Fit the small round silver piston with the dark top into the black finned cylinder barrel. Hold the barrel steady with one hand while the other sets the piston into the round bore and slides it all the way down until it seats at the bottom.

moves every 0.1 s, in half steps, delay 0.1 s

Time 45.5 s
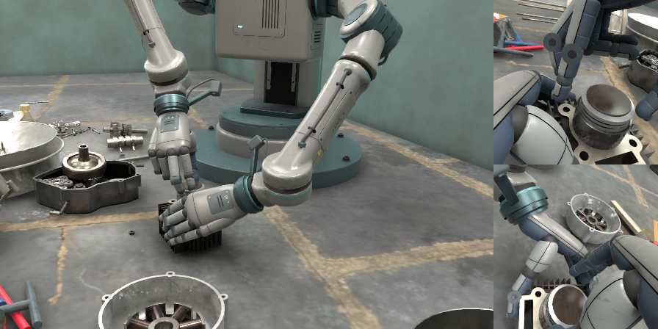C518 R475574443521598504493505400061t515510622i524585623m506585623r492531579l482532570e432467519 L475588440465565568589500546093t518513621i522397619m505402624r488400620l472399599e558505467

Ll500499499
hold
Rt500505500m500495500
Ll500498499
Rm500495500
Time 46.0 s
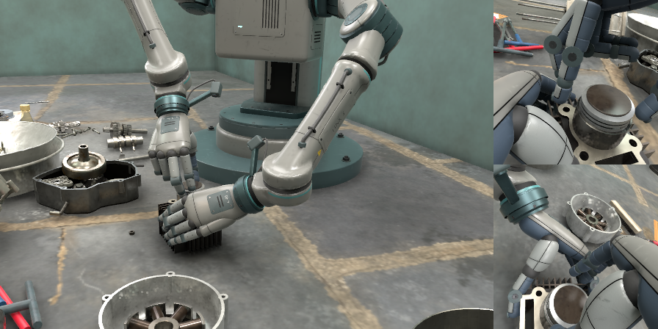C518 R475575444521598503493505400058t516511622i524585623m506583623r491531578l482532570e432467520 L475588440465565568589500546093t518513621i522397619m505402624r488400620l472399598e558505467

Rt499499500m500495500
Rm500495500
Ri500502500m500495500
Ri500505499m500495500
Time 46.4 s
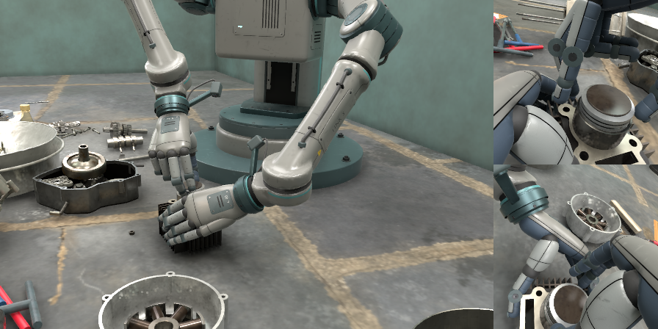C518 R474575444521598503493505400055t515511622i524585623m506576623r491531578l482532570e432467520 L475588440465565568589500546093t518513621i522397619m505402624r488400620l472397597e558505467

Rm500496500
Rm500496500
Rt500504500m500499500
Rt502521496i499491501m500491497r500499497l501500498
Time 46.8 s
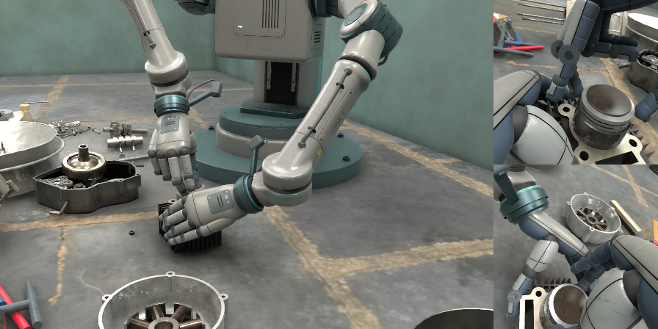C518 R474574443521598503493505400056t515510622i524590623m506573623r491531578l482532570e432467520 L475588440465565568589500546093t518513621i522397619m505402624r488400620l472397597e558505467

Rt503537490i499482501m500483494r500499496l501499496
R500502498t504543485i499478500m499479491r500499496
R499504494t504541486i499485499m499478491r500499496l502499496
R499506490498502500500t504546482i499486496m499470489r500499496l502500496
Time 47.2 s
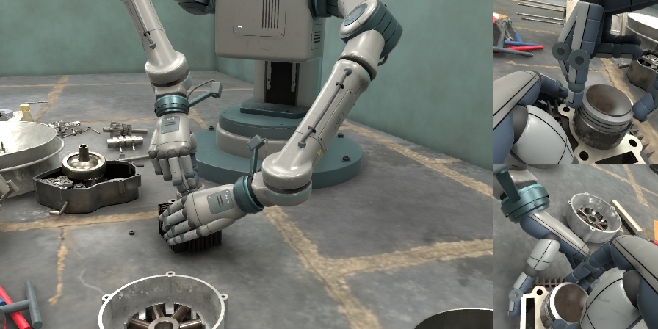C518 R475575444521598504493505400043t515515622i523572624m506572623r492530575l483531566e432467520 L475588440465565568589500546093t518513621i522397619m505402624r488400620l472397597e558505467

R497508490496502501500t504547481i499488497r500499496l501500496
R497508492492500501500i499489497m499472489r500499496l501499496
R499510496488500500500t504549480i499491498r500499496l500499496
R499510496486502500500i499489498m496474489r500499496
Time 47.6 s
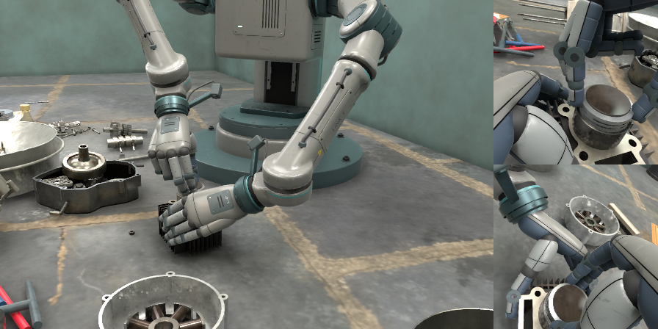C518 R474575443521598499493500400042t517514623i524570623m511571623r492529570l484530560e429471521 L475588440465565568589500546093t517513621i522397619m504402624r488400620l472397597e558505467

R501510496486500500500m494473489r500499496l500500498
R499508496486500502500r500500496l500501498
R494510497488502502500
R497512495494502499500
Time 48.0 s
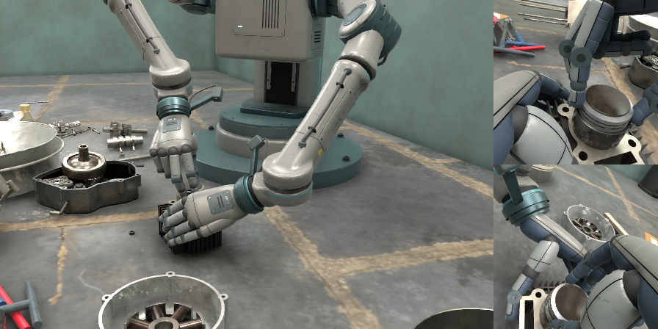C518 R475575443520598492494493400041t516515622i524571623m503571624r492528566l483531557e424475523 L475588439465565568589500546093t517513621i522397619m504402624r488400620l472397597e558505467

R497514495506502499500t504546480r500500497
R496514497514502500500
R498516498516502500500
R499514496514502500500 Lt497469502i499529504r501505501
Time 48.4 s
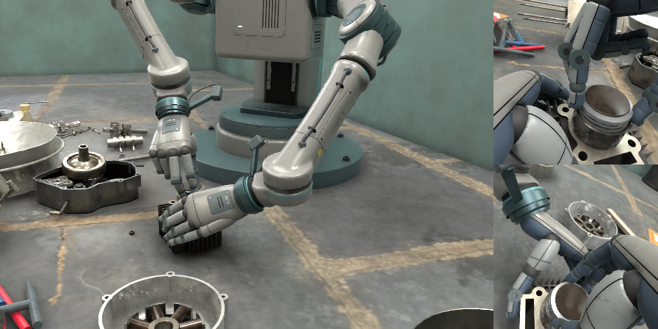C518 R475575443521598498494499400041t517516622i524571623m502571624r492528564l483531556e427472522 L475588440465565568589500546093t516513621i522397619m504401624r487400620l472397597e558505467

R498514498506502499500
R498516500498502500500
R498516500492502501500
R496516499488502500500
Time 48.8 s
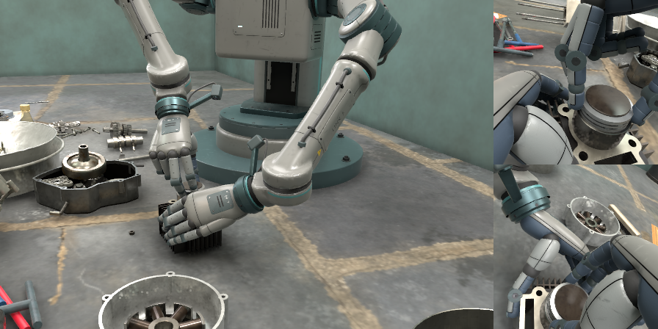C518 R475575443520598499494500400041t517514623i524570623m502570623r492528564l483531556e430470520 L475588440465565568589500545093t517513621i522397619m504402624r488400620l472397597e558505467

R496516497488502500500
R498516498492504501500
hold
R497514495498502500500
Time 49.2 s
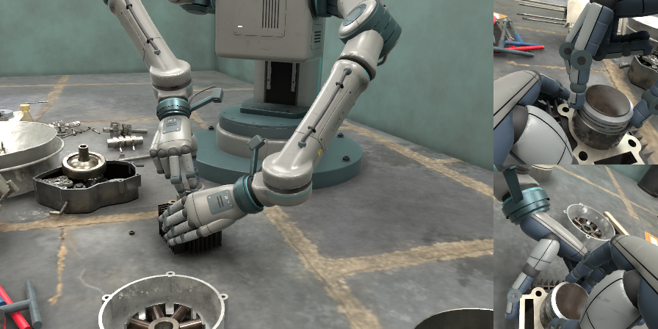C518 R475575443520598493493494400041t517516622i524571623m502571624r492528564l483531556e425475523 L475588440465565568589500545093t517513621i522397619m504402624r488400620l472397597e558505467

hold
hold
R499508496510502499500
R501502494522502499500 Lt498469502
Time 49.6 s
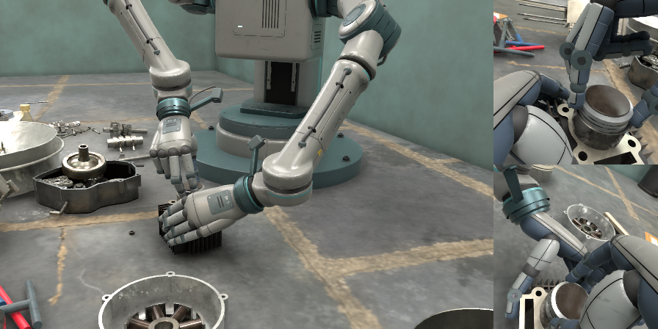C518 R475575443521598494494495400041t517516622i524572623m502571624r492528564l483531556e424475523 L475588440465565568589500545093t516513621i522397619m504402624r488400620l472397597e558505467

R499496492518502499500
R497498492508502497500 L499504504
R497502494502502498500
R497506495496502499500t504548479i498491498m503475490
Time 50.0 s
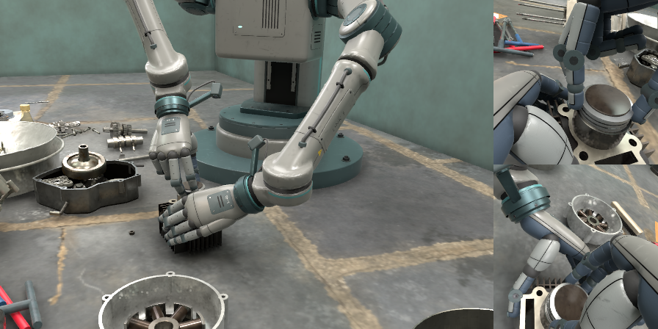C518 R475575443521598503494505400041t517514623i524570623m502570623r492528564l483531556e434467519 L476588440465565568589500545093t518513621i522397619m505402624r488400620l472397597e558505467

R496508497492502501500
R496508497490502501500
R499506496488502500500
R499506496486502500500
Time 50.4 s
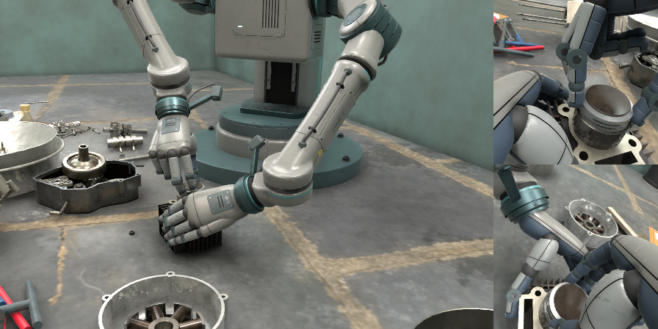C518 R475575443520598496493498400041t518514623i524571623m504570624r492528564l483531556e428471521 L475588440465565568589500546093t517513621i522397619m504402624r488400620l472397597e558505467

R499508496488502500500
R499508496492502501500i498488498m501473488
R499510496500502500500
R501512496510502499500
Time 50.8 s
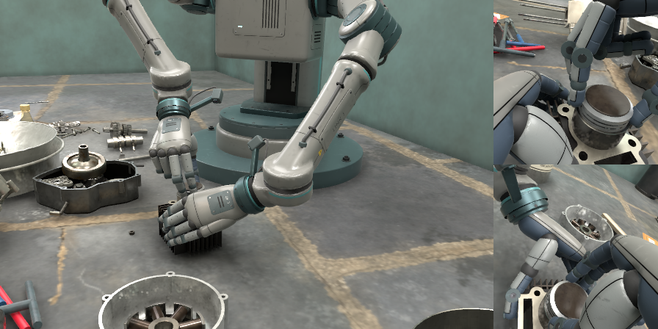C518 R474575443520598491493492401042t519516622i524573623m507572625r492528564l483531556e424475523 L476588439465565568589500546093t517513621i522397619m504402624r488400620l472397597e558505467

R504512499516500498500t500546480i498486497m497471487
R505512497516498498500
hold
R498512498502502498500i499489498m502475490
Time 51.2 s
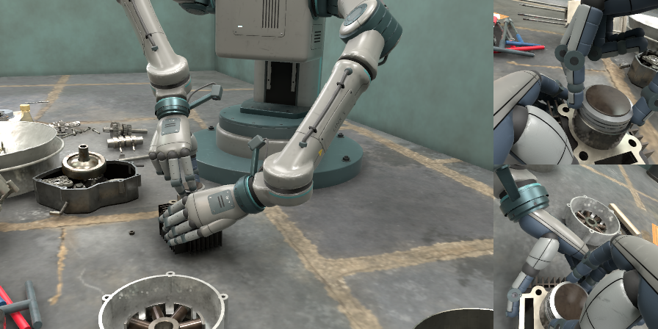C518 R475575443520598501494502400041t517514623i523570622m503570623r492528564l483531556e431469520 L476588440465565568589500546093t517513621i522397619m504402624r488400620l472397597e558505467

R498516500496502499500
R498516500490502501500
R500514500488502500500i498489498m500475490
R500514498490502501500
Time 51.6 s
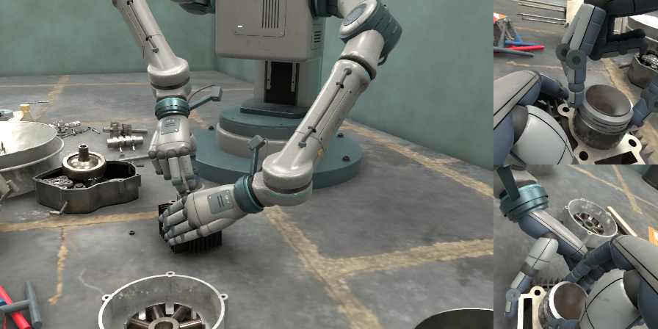C518 R474576443520598496493497400041t519515623i524571623m506571623r492528564l483531556e428472521 L475588440465565568589500545093t517513621i522397619m504402624r488400620l472397597e558505467

R500514498492502499500
R501512496496500499500
hold
hold
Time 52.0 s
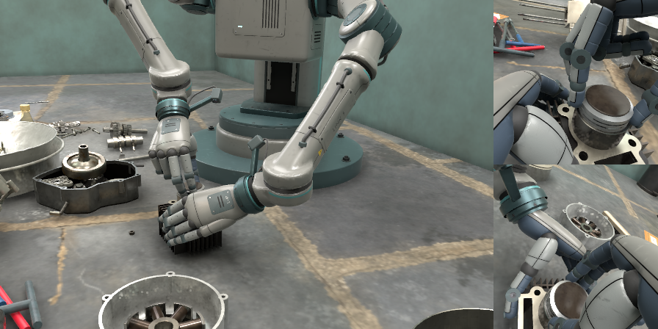C518 R474576443520598493493494400041t519516622i524572623m506572624r492528564l483531556e425474523 L476588440465565568589500546093t517513621i522397619m504402624r488400620l472397597e558505467

R502512498500502500500
R503506496510500499500
R505500495520500499500e573442468
R505496491518500499500
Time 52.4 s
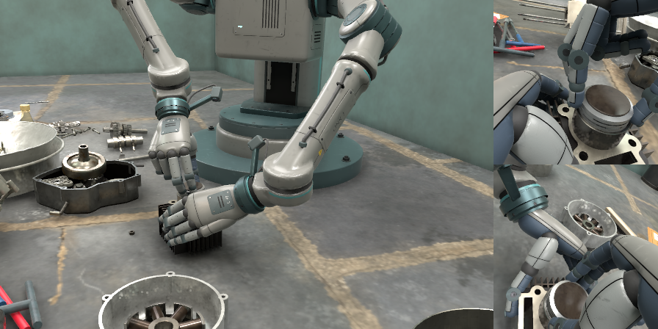C518 R474575443520598499493500400042t519515623i524572623m506572624r492528564l483531556e427472521 L476588440465565568589500546093t517513621i522397619m504402624r488400620l472397597e558505467

R503496490
R503500496500500498500
R502504498494500499500
R500506498492500499500
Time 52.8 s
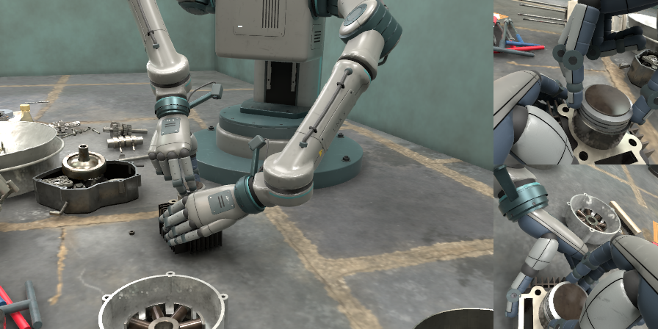C518 R474575443520598502493503400042t518514623i524571623m506571623r492528564l483531556e435466518 L476588440465565568589500546093t518513621i522397619m504402624r488401620l472397597e558505467

R500506498490500499500t503549479i498490498
R501506496488500500500
R501506496486500500500
R503506496488500500500
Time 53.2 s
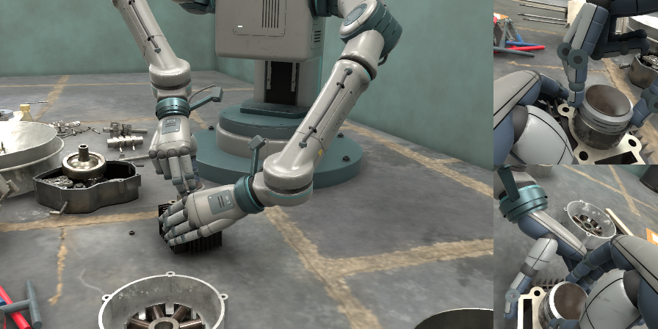C518 R474575443520598493493494400042t519515623i524572623m506571624r492528564l483531556e426473522 L476588440465565568589500546093t517513621i522397619m504402624r488400620l472397597e558505467

R503506496492502499500
R503508496500502500500
R503510496510500499500t502546480i498486497m499472487
R504512499514500498500
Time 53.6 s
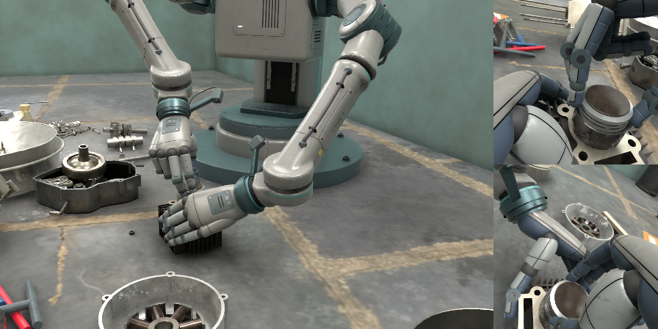C518 R474575443520598495493496400041t519516622i524572623m506572624r492528564l483531556e428472521 L476588439465565568589500546093t517513621i521397619m504402624r488400620l472397597e558505467

R505512497516500498500
hold
R502512498502500498500i498489498m499474490
R502514500496500499500
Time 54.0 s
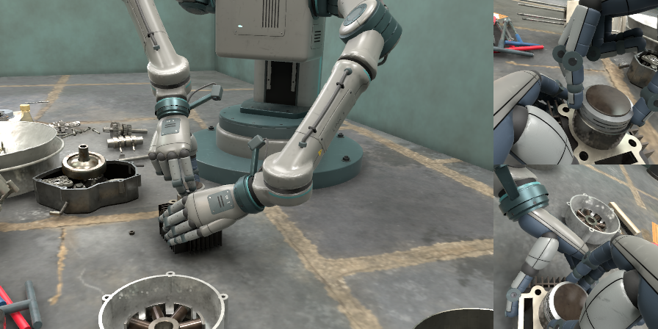C518 R474576443520598501493503400042t518514623i524570622m506570622r492528564l483531556e433467519 L476588440465565568589500545093t517513621i522397619m504402624r488400620l472397597e558505467

R502514500490500501500
R502514500488502500500
R500514498490502499500
R501514496492502499500
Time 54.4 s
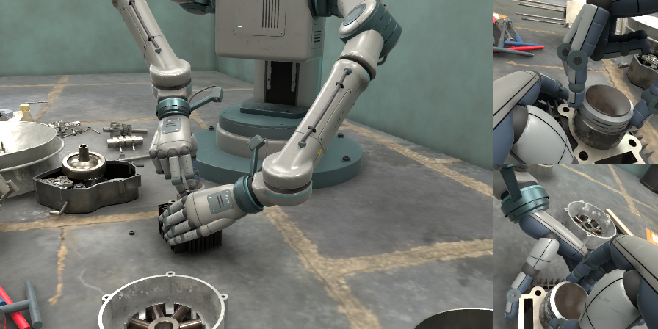C518 R475575443520598494493495400041t518515623i523571623m504571624r492528564l483531556e428472521 L475588440465565568589500545093t517513621i522397619m504402624r488400620l472397597e558505467

Lt498468502i498530504r499505501
hold
hold
R503508494510500499500
R505500493522500499500
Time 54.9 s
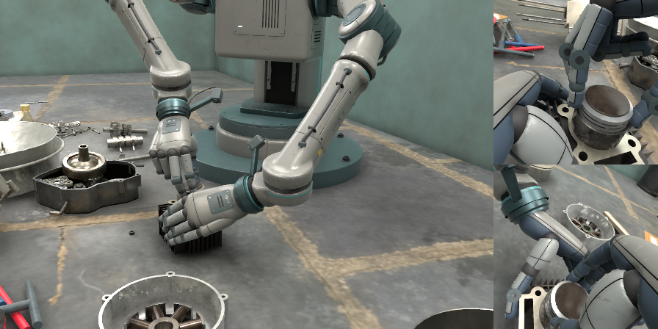C518 R475575443521598494493495400041t519516622i523572623m504572624r492528564l483531556e428471521 L475588440465565568589500545093t517513621i521397619m504402624r487401620l472397597e558505467

R505496491518502499500e583442471
hold
R503502496
R502506498496500499500
